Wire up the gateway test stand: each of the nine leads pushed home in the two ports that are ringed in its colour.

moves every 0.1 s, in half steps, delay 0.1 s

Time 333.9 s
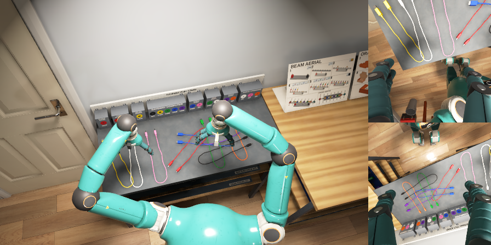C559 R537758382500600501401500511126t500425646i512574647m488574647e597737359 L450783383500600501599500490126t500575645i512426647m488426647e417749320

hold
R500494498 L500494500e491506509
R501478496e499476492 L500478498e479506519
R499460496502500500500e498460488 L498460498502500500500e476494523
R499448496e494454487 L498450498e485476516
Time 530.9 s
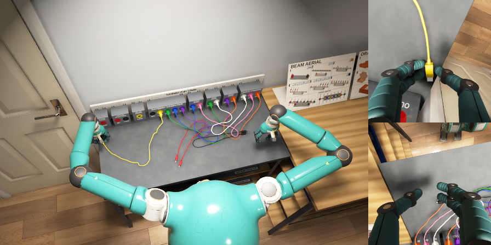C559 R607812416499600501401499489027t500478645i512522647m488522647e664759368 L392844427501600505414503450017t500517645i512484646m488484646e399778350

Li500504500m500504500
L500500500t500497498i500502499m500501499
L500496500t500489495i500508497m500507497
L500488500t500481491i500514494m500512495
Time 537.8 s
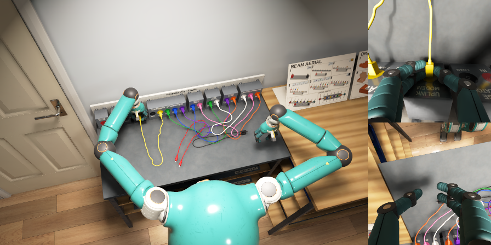C559 R607812416499600501401499489027t500478645i512522647m488522647e664759368 L443831456505600507402506482012t500515645i512485646m488486646e418781382

L501504492495508505500m500498500e504492503
Lt500501500
L502500498t500501500i500500499m500499500
Lt500502500i500499500m500499500
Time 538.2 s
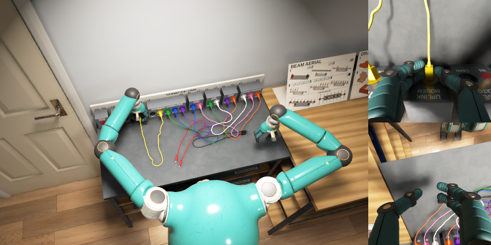C559 R607812416499600501401499489027t500478645i512522647m488522647e664759368 L443831455503600505401503485017t500517645i512483646m488484646e418780382

Lt500496500i500504500m500504500
L500500500i500503501
hold
Lt500501500i500504500m500499500
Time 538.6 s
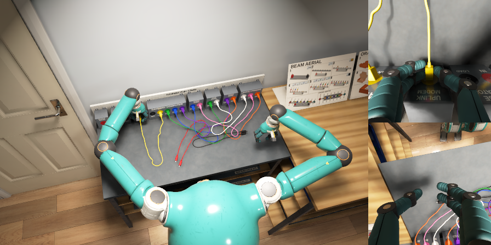C559 R607812416499600501401499489027t500478645i512522647m488522647e664759368 L443831455503600505401503485012t500515645i512485646m488486646e418780382

Lt500495498i500503499m500504499
Lt500485493i500510495m500512495
Lt500477488i500516492m500518492
Lt500483492i500512495m500515494
Lt500483492
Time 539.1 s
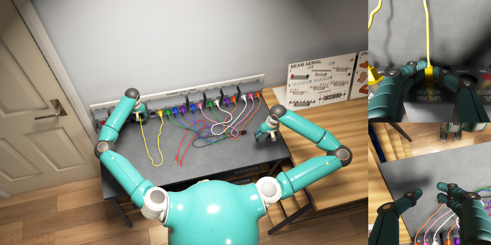C559 R607812416499600501401499489027t500478645i512522647m488522647e664759368 L443832455503600505401503485008t500512644i512488645m488487646e418780382

hold
L497500504
L493500507
L492500511t500482492i500513495
L492500515t500480490i500515494m500518493
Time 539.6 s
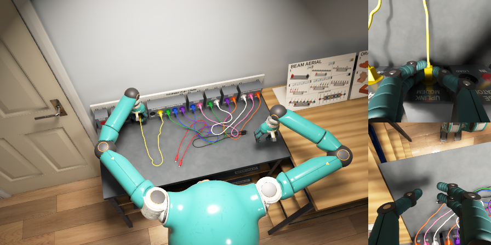C559 R607812416499600501401499489027t500478645i512522647m488522647e664759368 L443831455503600504401504485007t500512644i512488645m488486646e418781382

L492500515t500478488i500517492m500520491
Lt500477487i500519491m500521490
Lt500478488i500518492m500521491
Lt500479488m500520491
hold
L494500511t500482490i500515493m500518492
L497500506t500493496i500506497m500509496
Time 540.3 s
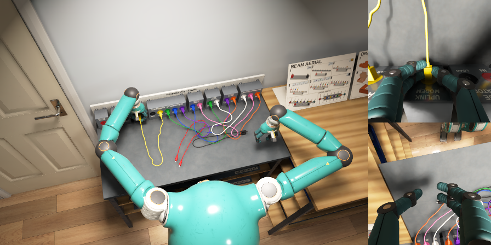C559 R607812416499600501401499489027t500478645i512522647m488522647e664759368 L443832455503600503401504486007t500511644i512487646m488486646e419781383

L497500504t500505500i500496500m500498499
L498500502t500510501i500493501m500494500
L500500502t500510501i500492501m500494500
L500500500500500500500t500507502i500493501
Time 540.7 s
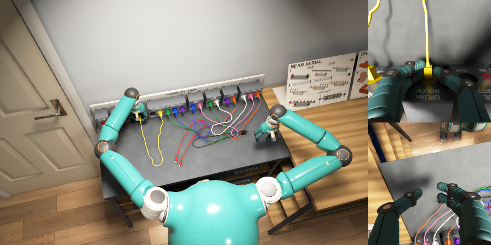C559 R607812416499600501401499489027t500478645i512522647m488522647e664759368 L443831456503600505401503485018t500517644i512483646m488482646e418781382

L501496496t500502501i500497501
L501486492i500500501m500500501
L507470483i500501500m500501500
L511454471500498500500m500501500
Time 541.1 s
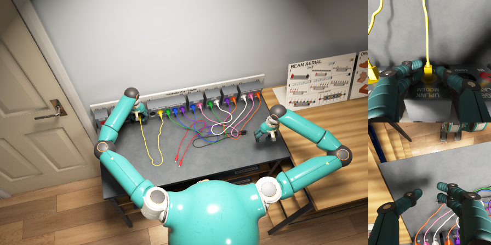C559 R607812416499600501401499489027t500478645i512522647m488522647e664759368 L443829454503600504401503485025t500521646i512479647m488479647e418780382

L521448459500484500500t500497499i500503499m500502499
L532450448498462500500t500494498i500505498m500504499
L541462444498442498500t500497499i500502499m500501499
L548476441498432498500t500495499i500504499m500504499e487476480
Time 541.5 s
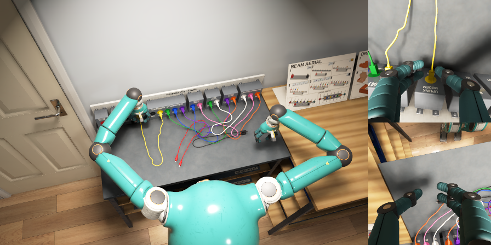C559 R607812416499600501401499489027t500478645i512522647m488522647e664759368 L449819445502600505406503466018t500518644i512483646m488482646e414775377

L554488442498428500500t500502501i500499501m500499501
L555496446498426500500
L554502450498424498500
L552504449498422498500
